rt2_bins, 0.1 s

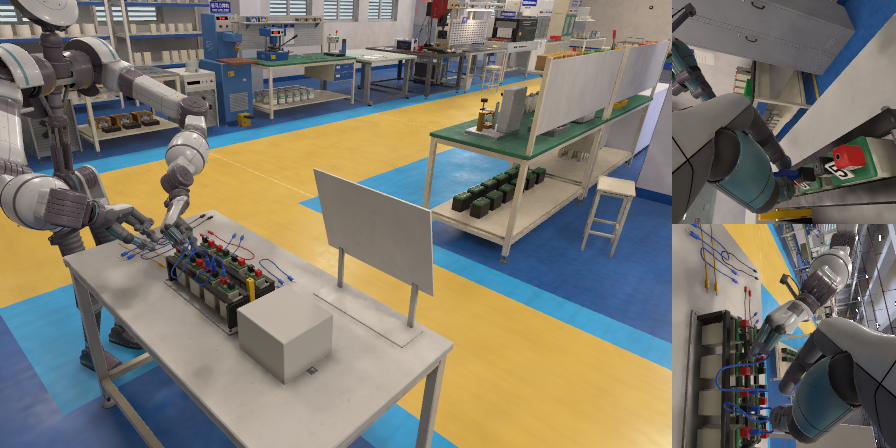R 799 -467 292, 58 37 -73, -42 90 12, 8, tips 21 38 153, 23 79 155, 8 54 93. L 783 -283 171, 67 -7 -74, 0 100 -9, 0, tips 18 -45 153, 24 -74 155, 9 -56 78. Base. Camera 1662 -1359 920, -30 85 -44, 94 35 3

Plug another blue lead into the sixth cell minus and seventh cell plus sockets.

0 128 128 128 128 128 128 239 128 128 128 128 128 128 128 128 128 128 128 128 128 128 128 252 128 129 128 128 127 128 128 128 128 128 128 128
